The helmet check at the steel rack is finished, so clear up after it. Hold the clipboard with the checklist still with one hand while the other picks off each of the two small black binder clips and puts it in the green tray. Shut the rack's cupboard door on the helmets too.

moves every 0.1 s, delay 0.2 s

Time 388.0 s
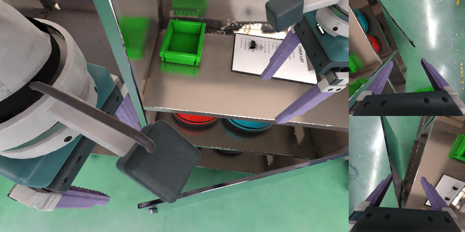C561 R543567295496600503496497600080e584512253 L481561264504600502463503407080e445506218 E462561

hold
E494490
E479465
E461433
E446409
E443403
E453419
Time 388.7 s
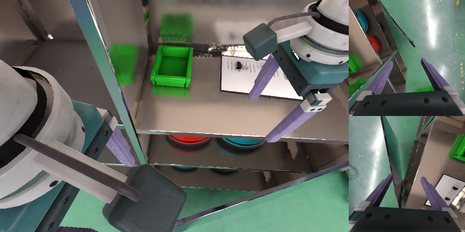C550 R535571297496600503484497599080e581516261 L477565258504600502475503403080e447510209 E455549

hold
hold
hold
hold
hold
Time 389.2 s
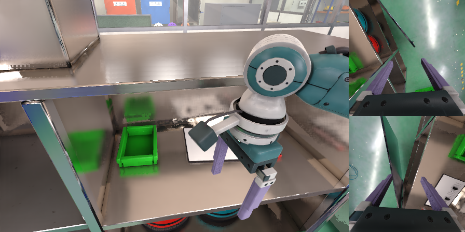C533 R524577299496600502468497595080e575522271 L473571252504600503491503400080e451516199 E446533

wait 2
R497504504502491501500 L496505501502498502486
R494508509504480502500 L491510503504495504479
R490513515508466503500 L485517505507492506500
R487516520511457504500 L481522508510490507473
R486519523514450502500 L476527509514487507500
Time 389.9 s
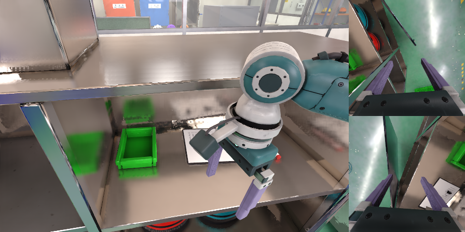C533 R522579301494600504453493588080e575522273 L471574253500600506495506400080e451516198 E446533

R485519524516448500500 L474530510517486507473
R485519524519448498500 L473531511520486505500
R485519525520449495500 L474531512521486502487
R486519524521449492500 L473530512523487499500
R485518525522450489497 L473530512523487497500
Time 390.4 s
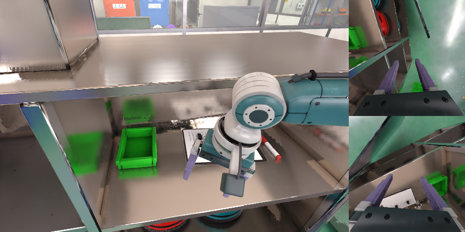C533 R515589313483596522403480515080e576516283 L459588258487594532515534407042e453522186 E446533

R487518524523452486500 L475529511524489494500
R487518524524453483500 L477528511523490491500
R487518524524454480500 L479525509521492490500
R487518524523456477500 L482521508518494490497
R487518524523458474500 L487516506514495491500
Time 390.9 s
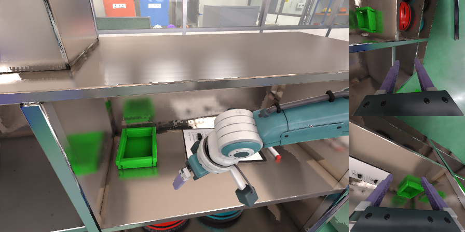C533 R508598325481589542422512439077e567518289 L447602263488579560536560429042e458526180 E446533

R487517523523460472500 L489510505510497494500
R488516522521462471500 L494504503505498497500
R490514520519466471500 L496501501502499499500
R492511516514474475500
R494508511510482482500
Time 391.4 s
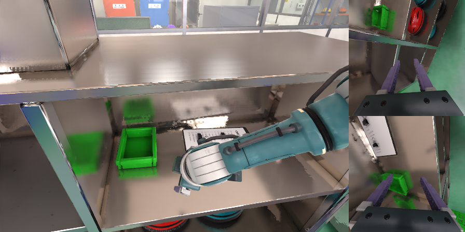C533 R503606336485578561488560421077e552523289 L443607265491570571544566440039e457525185 E446533

R497504506505491490500
hold
hold
hold
hold
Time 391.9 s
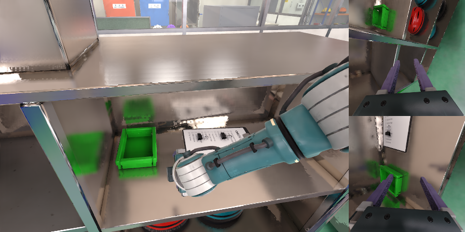C533 R501608339488575565512567426077e546524288 L443607265491570571545566440039e457525185 E446533

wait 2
Re503502504 Le497504496
hold
Re506505506 L500499500e496508491
Re507505505 Le497508491
Re508507506 Le496511490
R500499500e508507506 Le496510491
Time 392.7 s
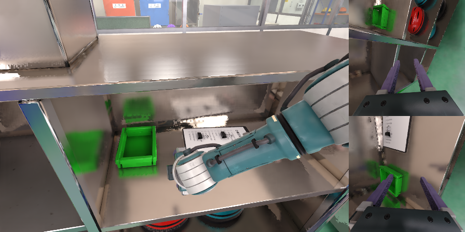C533 R501606339488575566512567426077e548523290 L443604265491570571545566440039e456525182 E446533

Re508508506 Le496511491
Re508508506 L500500500e496512490
Re508509506 Le496513490
Re508510507 Le495514490
Re508510507 Le495514490
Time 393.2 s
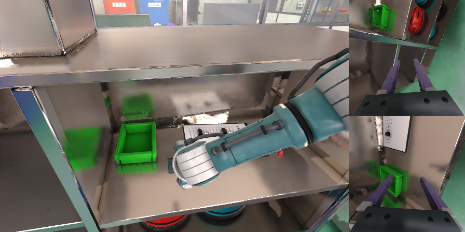C533 R501600338488575565512567426077e551521293 L443599265491570571545566440039e454525177 E446533

Re508511507 Le494515490
Re508512507 Le494516491
Re508512507 Le494516491
Re508512508 Le493517492
Re507513508 Le493517492
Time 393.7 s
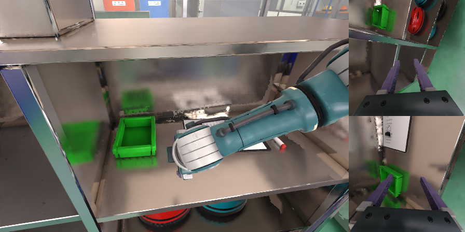C533 R501592339488575565512567426077e556517296 L443590265491570571545566440039e451523173 E446533

Re507514508 Le493518493
Re507514507 Le493518493
Re506514507 Le493518494
Re505514507 Le493517495
Re505513507 Le493517496
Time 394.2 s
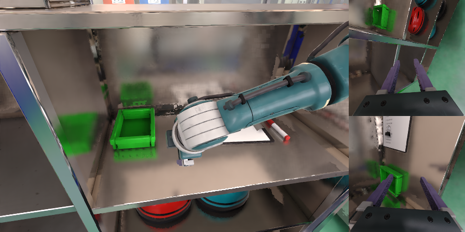C533 R501581338488575565512567426077e559513300 L443579265491570571545566440039e448520169 E446533

Re504513507 Le493517496
Re504514507 Le493517497
Re504514506 Le493517498
Re503514506 Le493517498
Re503514506 Le493517499
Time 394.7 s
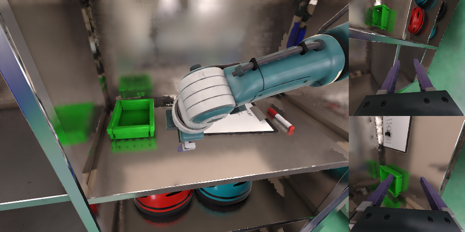C533 R501569339488575565512567426077e561508303 L443568265491570571545566440039e445517168 E446533

Re502514506 Le493517499
Re502514505 Le493517500
Re502514505 Le493516500
Re501514505 Le493515501
Re501514505 Le493516501
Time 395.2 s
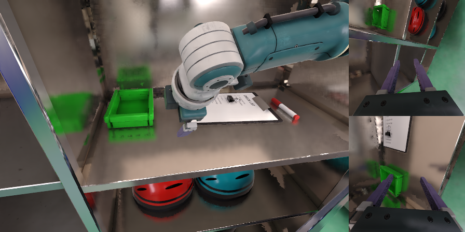C533 R501558338488575565512567426077e563503305 L443556265491570571545566440039e441514167 E446533

Re501515505 Le493516502
Re501515504 Le493516502
Re500515504 Le493515503
Re500515504 Le494515503
Re499515504 Le494515504
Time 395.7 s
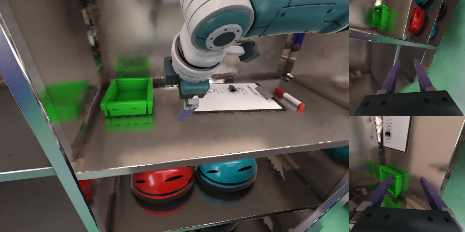C533 R501547338488575565512567426077e563498308 L443545265491570571545567440039e438510168 E446533

Re499515504 Le494515504
Re499515504 Le493514505
Re498516504 Le493514505
Re498518503 Le493515506
Re497518503 Le494515506
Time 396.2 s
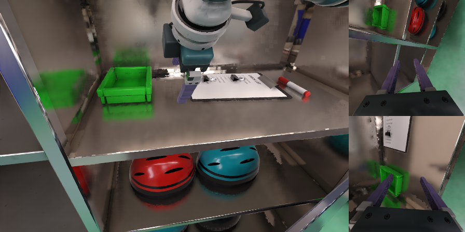C533 R501536339488575565512567426077e563494309 L443534265491570571545566440039e435506170 E446533

Re497518503 Le494513506
Re496517503 Le494513506
R500501500e496517503 Le494512506
Re496515503 Le495510505
Re496514502 Le496509505
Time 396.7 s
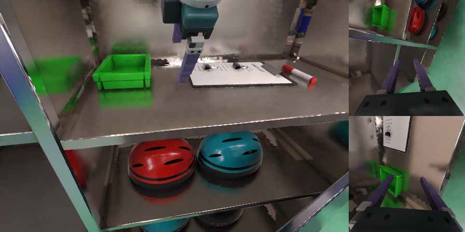C533 R501525338488575565512567426077e562491311 L443523265491570571545566440039e432501173 E446533

Re496513502 L500501500e497508504
Re496512502 Le497508504
Re496511502 Le497507504
Re496509502 Le497506503
hold
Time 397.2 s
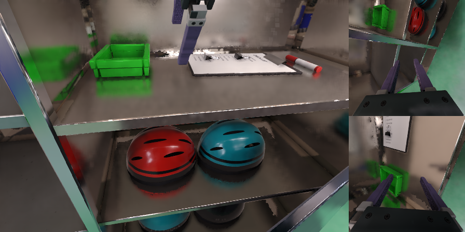C533 R501517338488575565512567426077e560489312 L443515265491570571545566440039e430497176 E446533

R500501500e497507501 Le498504502
Re497507501
hold
L500500500
Re499503500 Le500502500
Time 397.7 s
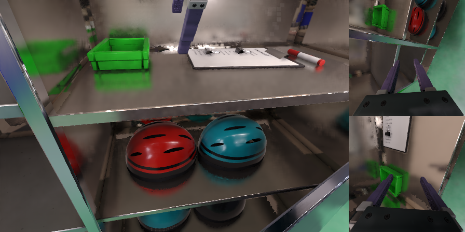C533 R501512338488575565512567426077e559488312 L443511265491570571545566440039e430494177 E446533

hold
hold
hold
hold
R506503510501502494500 L507503510500500498489
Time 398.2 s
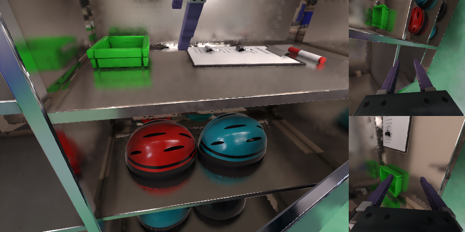C533 R501512338488575565512567426077e558488312 L443510265491570571545566440039e430494177 E446533

R514505522502505488500e497493503 L514506520500500495483
R523508537502508479500e492489505 L523509534500499492500
R530510546501510474500e488485506 L528512542500499489478
R533512550497511470500e481491505 L533513548499498488500
R535512552493510469500e475496504 L534514550499498488479
R536512550489505470500e476497503 L536514551499498488500
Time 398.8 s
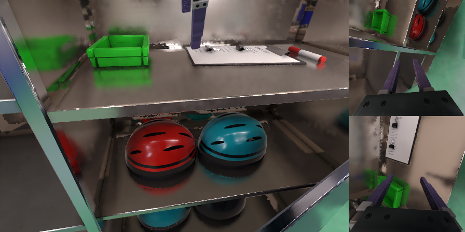C533 R510515353516573566522563425077e554483314 L452513278498571570552561440026e434497193 E446533

R537512548487498473497 L536514550499499488494
R539512546486489476500 L537513549500499487500
R538512544487482479500 L535512547500498488500e530499535
R526508529491485487500 L524508531501498492500e517494521
R512504513 L511503514501499496500e502490508
